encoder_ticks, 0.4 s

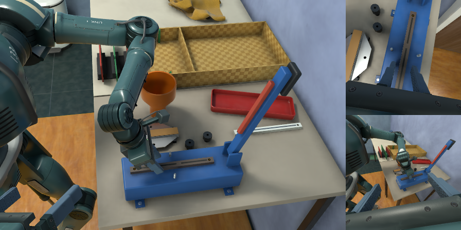R joints 18 60 31 126 -48 88 -46, 301 -243 359, 20 90 -39, 93 -5 37, 110. L joints 83 17 -91 111 -122 99 109, 438 29 93, 42 13 -90, 29 -96 0, 36. Torso joints 431. Base. Camera 517 -490 847, -6 67 -74, 99 13 4
2250,2726,2403,3482,1500,3049,1519,110,2992,2246,1012,3310,660,3169,3288,36,431,0,0,2048

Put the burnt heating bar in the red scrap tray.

2250,2726,2403,3482,1500,3050,1519,110,2980,2251,999,3296,641,3150,3278,12,431,0,0,2048
